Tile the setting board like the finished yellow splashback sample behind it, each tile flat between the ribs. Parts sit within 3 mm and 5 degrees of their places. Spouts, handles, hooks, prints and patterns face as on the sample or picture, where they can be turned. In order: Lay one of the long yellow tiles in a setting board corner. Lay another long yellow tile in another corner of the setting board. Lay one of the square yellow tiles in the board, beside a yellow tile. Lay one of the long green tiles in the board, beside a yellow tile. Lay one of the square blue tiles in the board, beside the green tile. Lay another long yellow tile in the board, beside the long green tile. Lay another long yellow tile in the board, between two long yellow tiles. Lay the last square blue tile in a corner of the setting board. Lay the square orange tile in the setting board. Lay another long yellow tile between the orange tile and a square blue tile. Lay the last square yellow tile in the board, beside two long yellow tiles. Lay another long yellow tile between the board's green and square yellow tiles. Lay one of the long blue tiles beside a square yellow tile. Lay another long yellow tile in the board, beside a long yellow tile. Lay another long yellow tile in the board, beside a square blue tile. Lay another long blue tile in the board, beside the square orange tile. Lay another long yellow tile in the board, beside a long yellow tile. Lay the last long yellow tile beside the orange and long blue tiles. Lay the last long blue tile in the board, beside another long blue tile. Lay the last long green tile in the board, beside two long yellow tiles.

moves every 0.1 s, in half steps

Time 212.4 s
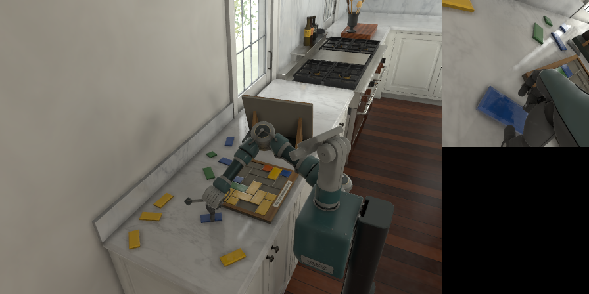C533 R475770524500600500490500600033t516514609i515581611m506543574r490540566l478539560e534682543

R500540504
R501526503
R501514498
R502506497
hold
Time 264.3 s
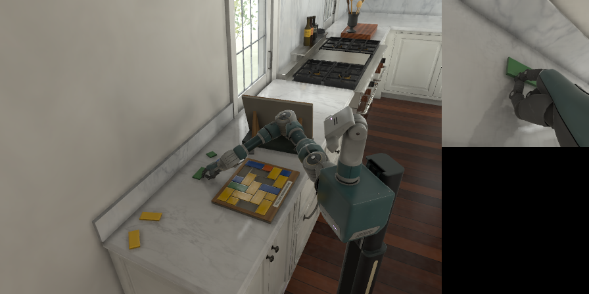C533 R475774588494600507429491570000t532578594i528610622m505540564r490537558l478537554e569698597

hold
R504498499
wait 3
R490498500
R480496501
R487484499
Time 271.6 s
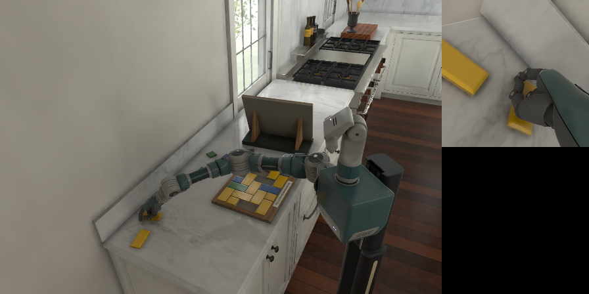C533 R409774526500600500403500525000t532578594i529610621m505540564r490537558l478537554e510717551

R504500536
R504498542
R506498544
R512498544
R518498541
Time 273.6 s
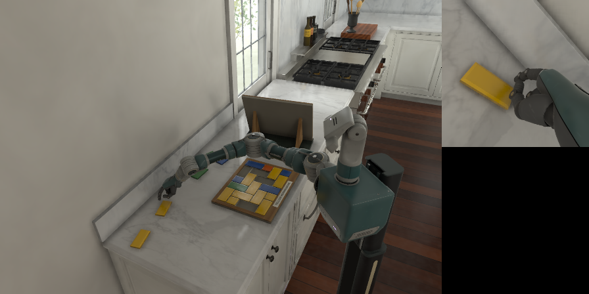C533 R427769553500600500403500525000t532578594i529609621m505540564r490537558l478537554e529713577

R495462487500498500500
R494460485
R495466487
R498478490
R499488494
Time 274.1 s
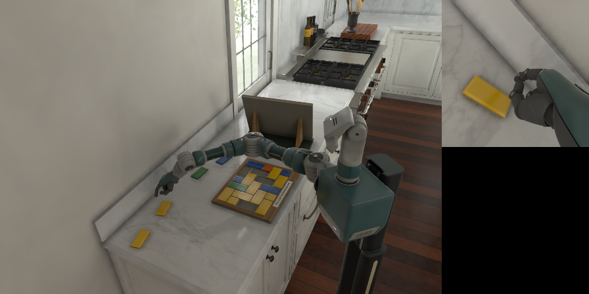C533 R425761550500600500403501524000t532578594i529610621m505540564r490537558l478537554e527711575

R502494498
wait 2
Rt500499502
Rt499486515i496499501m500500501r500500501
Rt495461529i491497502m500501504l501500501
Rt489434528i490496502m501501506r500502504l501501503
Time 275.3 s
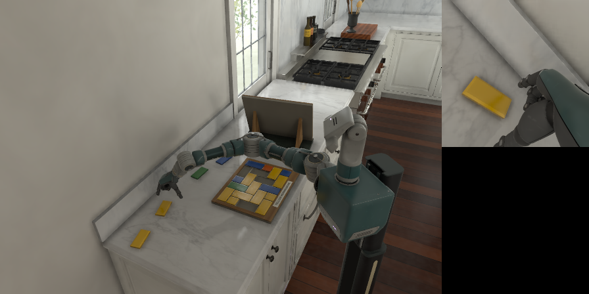C533 R425761550500600500403500524070t515489624i515606624m506543574r490540566l478539559e527711575

hold
Rt500501500i500493502
R494494491t500507502i500488502
R484490483t500512501i500484498
R473496473t500514500i499488495
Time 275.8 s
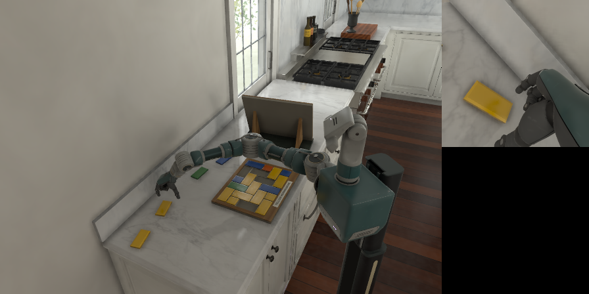C533 R422760548500600500403501524054t515498625i515589624m506543574r490540566l479539560e525711573

R466510467500502500500t500510497i500489488
R473522473t500509492i500496492
R487528487500502502500t500510486i500497493
R500520498t500503494i500498495
Rt500503493
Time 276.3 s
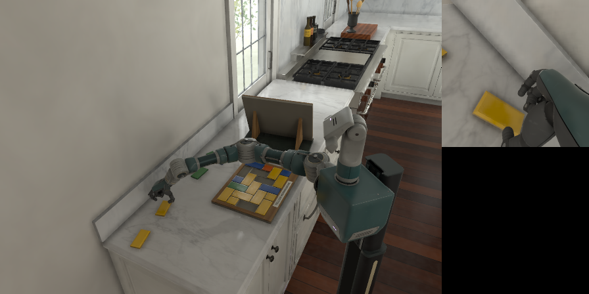C533 R417765544500600500403500525036t515511614i515580611m506543574r490540566l479539560e520714567

Rt500503499i500496499r500500499l500500499
Rt500501497i500500499
R503500497t500500498i500501500
R503518497t500500498
R502542500r500500501l500500501
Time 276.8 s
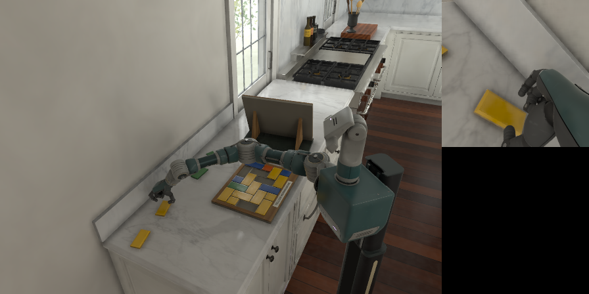C533 R417768544500600500403500525033t515513610i515580610m506543574r490540566l479539559e520714567

R502550500
R504544499
R504528499
R504516499
R502504498
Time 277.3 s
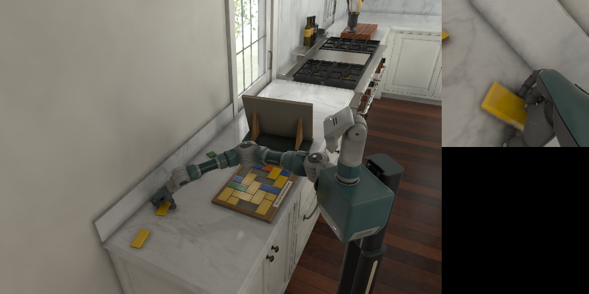C533 R417776544500600500403500525033t515514609i515580610m506543574r490540566l478539560e520718566

hold
hold
R503504497t501504497i501496497
Rt501505497
Rt501505498i501496498
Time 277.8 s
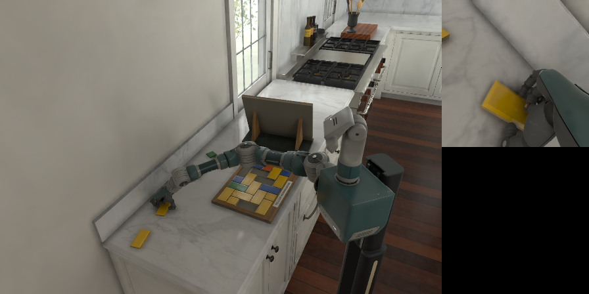C533 R417777544500600500403500525027t516517607i516577607m506543574r490540566l478539560e520718566

Rt500501500i501495500
Rt500504499i500496499r500500499l501500499
Rt500509498i501492498m500500497r500500497l501500497
Rt501515496i502488495
Ri502487496m501500497r500500497l501500497
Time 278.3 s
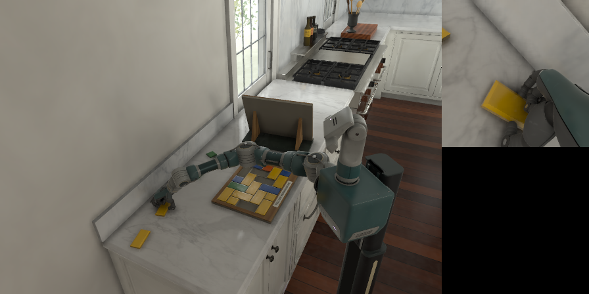C533 R417777544500600500403500525025t516519606i516575607m506543571r490540564l479539557e520718566

R502490498t501515496i502486495m501500497r500500497
R504474499m500500497r500500497l500500498
R506452501m500500497r500500497l500500498
R513430505m500500497r500500497l500500498
R530426516502502500500
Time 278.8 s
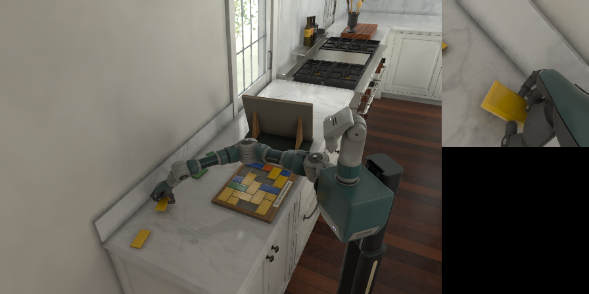C533 R419766545500600500403500526025t516520607i516575607m506543567r490540559l479539554e521715568

R558438530504504499500m500500497r500501497l500501498
R580458543506506499500
R592478551506506499500
R594494552505506497500m500501498r499501499l500501499
R596500552505508497500
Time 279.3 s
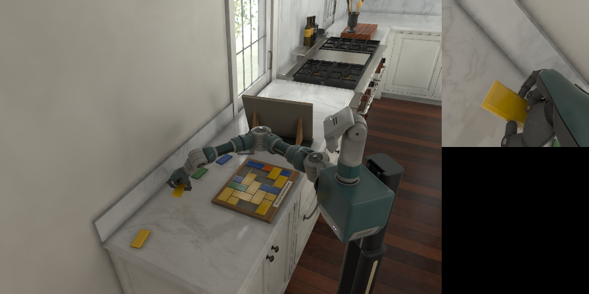C533 R440759558501600505405499531025t516520607i516575607m506544563r490541557l478541552e537709583

R596500550507508496500
R596498552507508496500m500501500r500502499l500501499
R594500552505506497500
R594500552505506497500
R596500552505508497500
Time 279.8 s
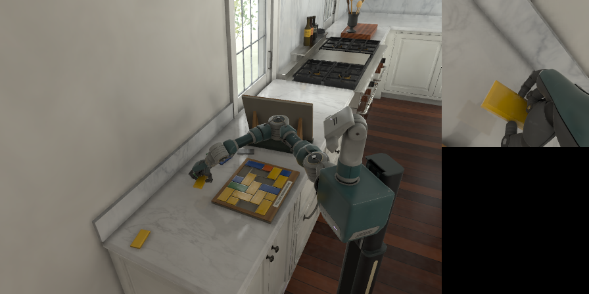C533 R465759572504599510407499537026t516520607i516575607m506545563r490543556l478542551e559702594

R596498552507508496500e587472523
R594498552507508496500
R594498550505506497500
R594500552505506497500
R594500552505508497500
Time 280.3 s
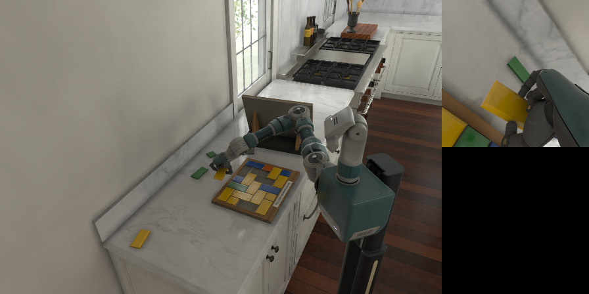C533 R490759587507599516410499543025t516520607i516575607m506545563r490543556l478542551e583694598

R594498552505508497500e590470492
R594498552505508497500e589472486
R592502551505506497500e584472481
R582508545505506495500e572476482
R566516536505506497500e552486484
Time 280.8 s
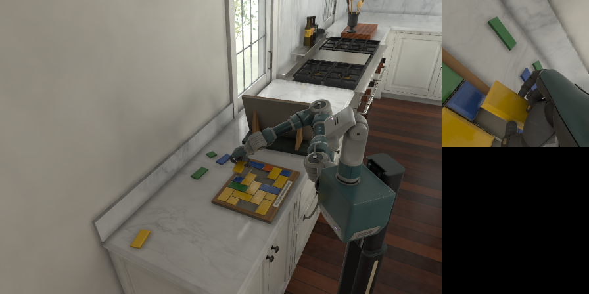C533 R514760600511597519413500549025t516520607i516575607m506545563r490543556l478542551e606686594

R540526522503504497500e525496492
R519528510
R505516503
hold
hold
hold
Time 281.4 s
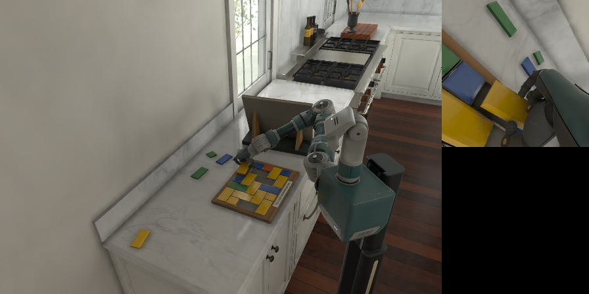C533 R518765603512597520413500550025t516520607i516575607m506545563r490543556l478542551e610685593

hold
hold
R497498497
hold
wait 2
R499510496
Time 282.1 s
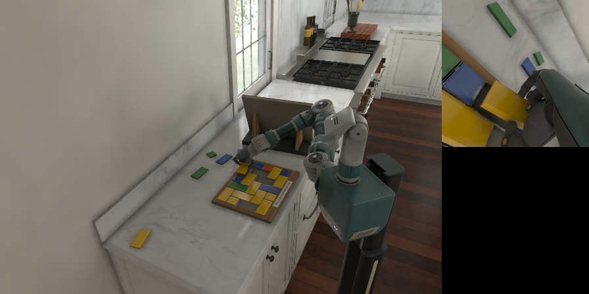C533 R517765603512597520413500550025t516520607i516575607m506545563r490543556l478542551e609685593

R499522496
R499524496
R499518496
R499512494
R497506495
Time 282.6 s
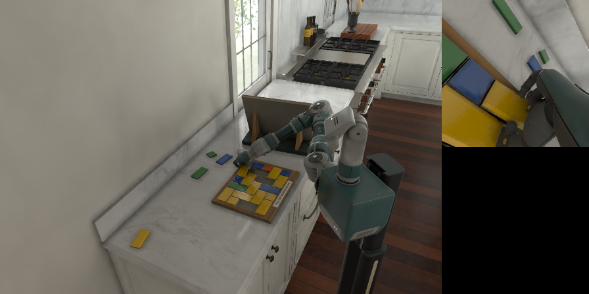C533 R517770602512597520413500550025t516520607i516575607m506545563r490543556l478542551e607687594

hold
R499500496
hold
R502500498500500498500
hold
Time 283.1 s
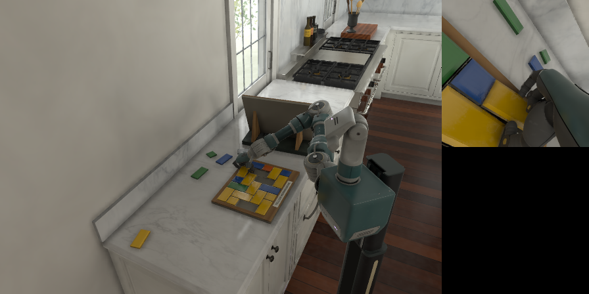C533 R517771602512597520413501550025t516520607i516575607m506545563r490543556l478542551e607687594

R500498498
Rt501511497i502489497
Rt500504499i500496499
R500498498t500499500i500501500
R500496498t499499500
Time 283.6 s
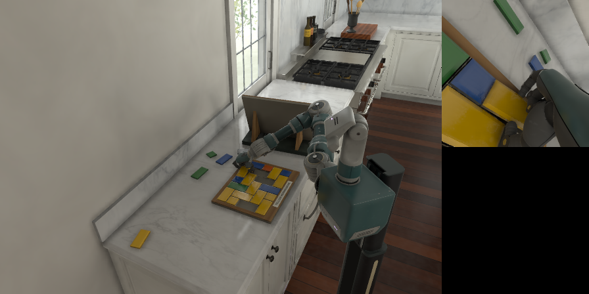C533 R517770602513597520413501550027t516519607i516576607m506545563r490543556l478542551e606687594

R500494498t499498501i500502500
R502492498t499498501i499502501
R501488496t500496503i499503503m500500501r500499501l500500501
R501476496t500497502m500499505r500498504l500498503
R494464493t500498501m500500506l501497505e508498498
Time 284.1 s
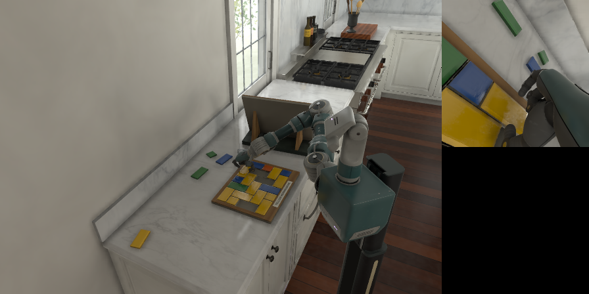C533 R517767602513597520413501550033t515515609i515580610m506545565r490542557l478541552e607685594

R476456477t500499500m500500506r500499506l501499503e491504504
R455458457498498502500m500500506l501498503e465510510
R435474441497496503500m500499505r500500504l501499503e444516517
R423488433496496501500r500500502e418526519
R418496429496496501500r500500502l500500502e407532517
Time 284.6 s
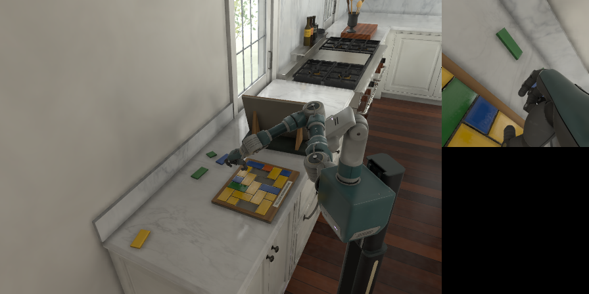C533 R504759591511598518412501548033t515514609i515580610m506544574r490541564l479539558e597689597

R418500427497496503500r500500502e409534513
R420500428495496503500l500500501e404532503
R420498428495496503500e407534499
R422498428497494503500
R420498428497496503500
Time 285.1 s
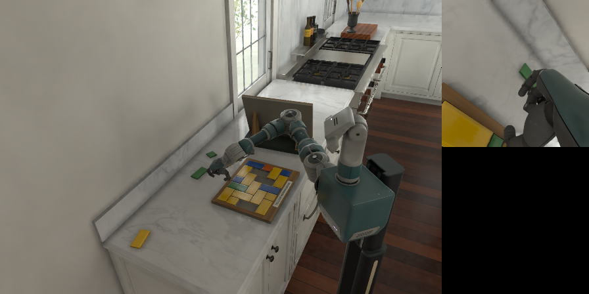C533 R482759572508599515410501545033t515514609i515580610m506544574r490541566l479539559e571698597

R420498428497496503500
R422498428497496503500
R422498430497496503500
R422498430495496503500
R422498430495496503500e418518455
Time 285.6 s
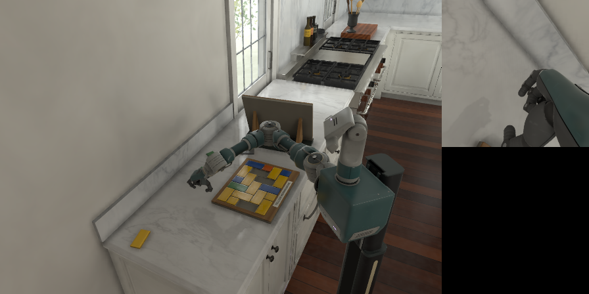C533 R460759553506599511409501541033t515514609i515580610m506544574r490541566l479539559e546707589

R424498429497496503500
R422496430497494503500
R422498430495494503500
R422498430495496503500
R422498430497496503500
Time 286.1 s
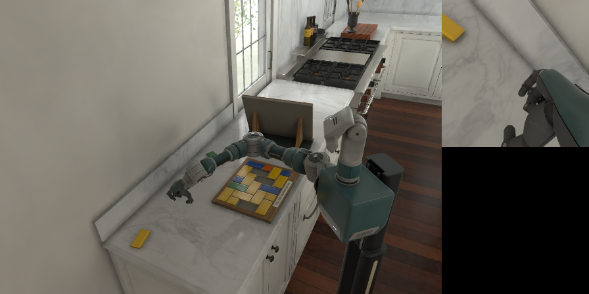C533 R438759534504600507407501537033t515514609i515580610m506544574r490541566l479539559e525712573

R422498428497496505500
R424498429495496505500
R424498429495496503500
R422498430495496503500
R422500430497496503500
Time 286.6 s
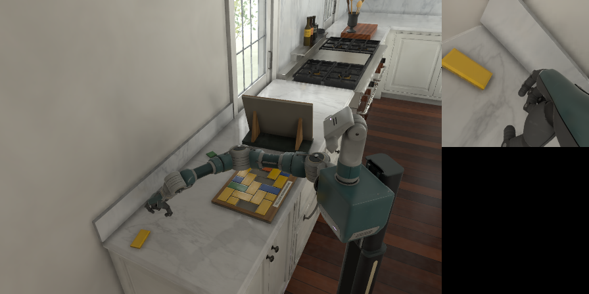C533 R416759515502600503406501534033t515514609i515580610m506544574r490541566l479539559e509713551

R423500431497496503500
R430508436495496505500
R442516445
R464528467
R484530483498500502500
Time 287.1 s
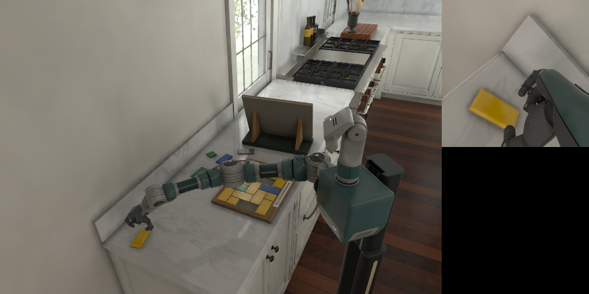C533 R399763500501600501405501531033t515514609i515580610m506544574r490541566l479539559e501712523

R497522497
hold
hold
hold
hold
hold
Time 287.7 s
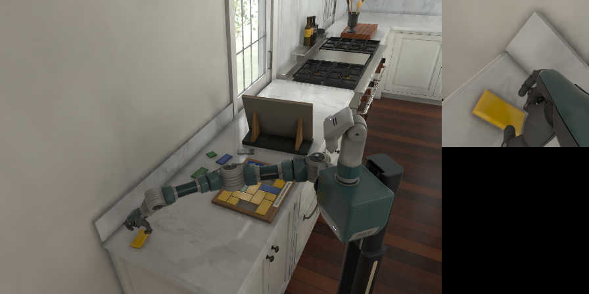C533 R398766500500600500405500531033t515514609i515580610m506544574r490541566l479539559e501713520

R508498500
R511496502
hold
hold
hold
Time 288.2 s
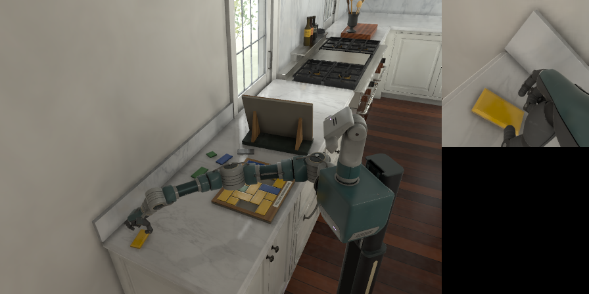C533 R399766500500600500405500531033t515514609i515580610m506544574r490541566l479539559e501713522

R503522495
R501542496500498500500
R503548495
R503534495
R505524497
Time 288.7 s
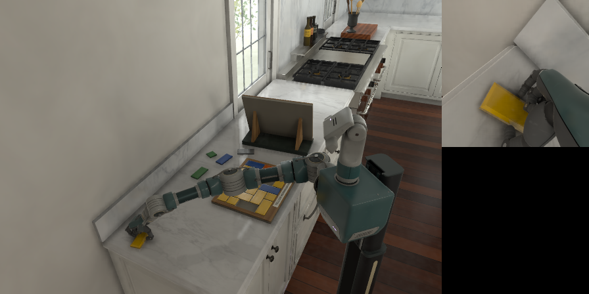C533 R398775499500600500405500530033t515514609i515580610m506544574r490541566l479539559e501717518

R505512497
hold
hold
Rt501502498i501497498
Rt501504497i501495498
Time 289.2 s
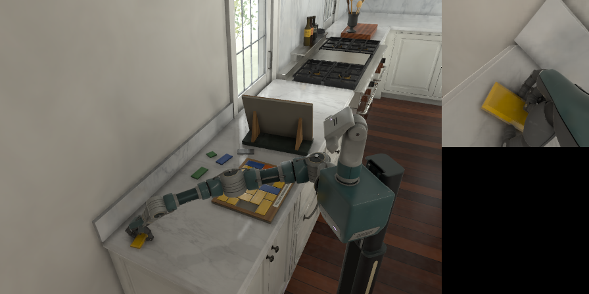C533 R398776499500600500405500530031t516515608i516579609m506544574r490541566l479539559e501717516

Rt501505497
Rt500504499i500496500
Rt500501500i500499500
Rt500505499i501494498m500500499r500500499
R506500501t501511497i502489496m500500497r500500497l501501498
Rt501515496i502486495
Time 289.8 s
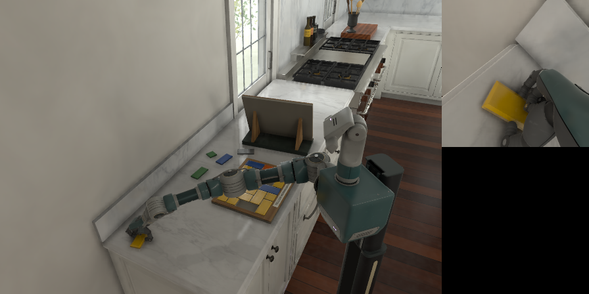C533 R398777499500600500405500530025t517519606i517575607m506544572r490541564l479539558e501717516

R506494499m500500497r500500497l501501497
R506480499i502486496m500500497r500500497
R508460498m500500497l500500498
R513436505500502502500m500500497r500500497l500500498
R525424513500506500500
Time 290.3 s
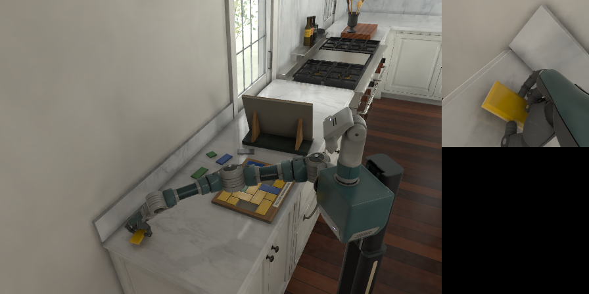C533 R399768500500600500405500531025t517520607i516575607m506544567r490541560l479540554e501715521

R548432530500516500500m500500497r500501497l500501498
R568450544500524498500
R583474557500530498500m500500497r500501498l500501498
R588490560499532496500
R590498560499532496500m500501498r499501498l500501499
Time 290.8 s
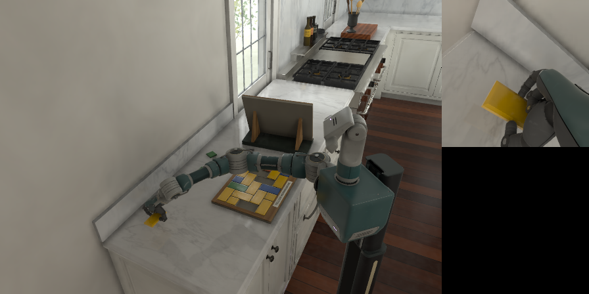C533 R418759513500600499415501553025t517520607i516575607m507544563r490542557l478541552e507712546

R590498560499532496500e535512570
R588500560499534496500e538510565
R588500560499534496500
R588500560499532496500
R590500560499532496500
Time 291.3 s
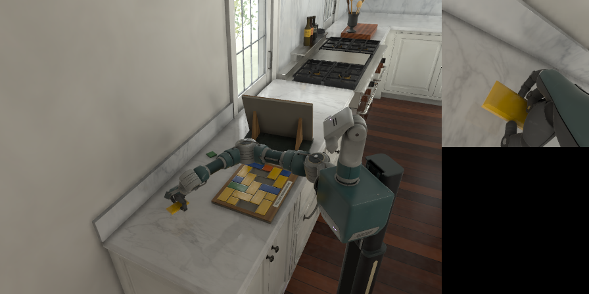C533 R441759529501600498435502576025t517520607i516575607m506545563r490543556l478542551e518713565

R588500560499532496500
R588498560499534496500
R588498560499534496500
R588500560501532496500
R588500560501532496500
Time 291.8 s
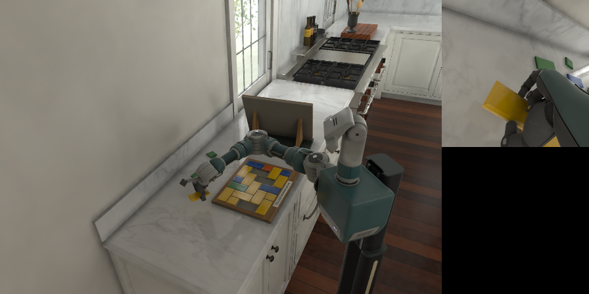C533 R463759545502600497460504591025t517520607i516575607m506545563r490543556l478542551e532711579

R588500560501534494500
R588500560503534493500
R588498560503532493500
R588498560502532491500
R588498560502532491500
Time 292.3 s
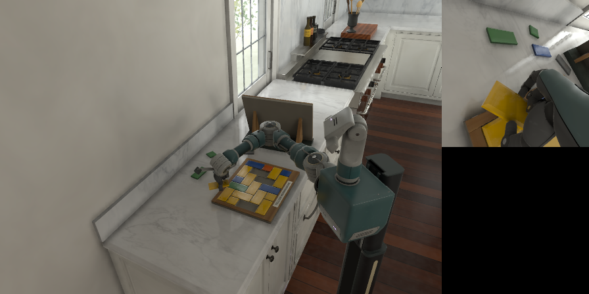C533 R486759562506600497489504599025t517520607i516575607m506545563r490543556l478542551e548707590

R585500558502532491500
R585500558502532489500
R587498558502532489500
R587498558502530489500
R585498558500530490500
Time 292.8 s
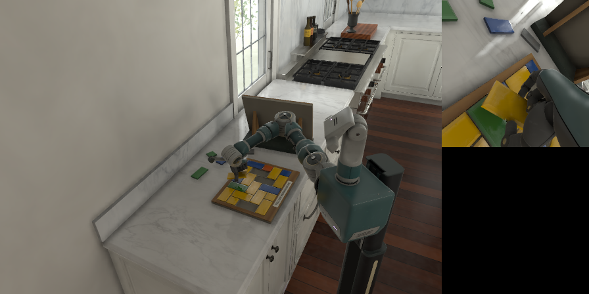C533 R509759578514599496518502598025t517520607i516575607m506545563r490543556l478542551e566699596

R586500560500532490500
R586500560500532490500
R585500558498530490500e565444497
R578504552498528492500e554434492
R566510546500524492500e534434488
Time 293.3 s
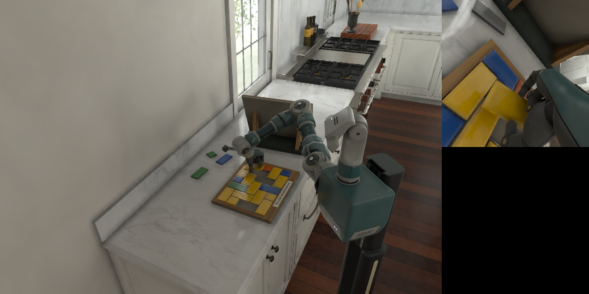C533 R531760593520598489544501590025t517520607i516575607m506545563r490543556l478542551e584686597

R542522531501516494500e508458490
R522528515500508498500e497482495
R507520505e496496499
R502506500
hold
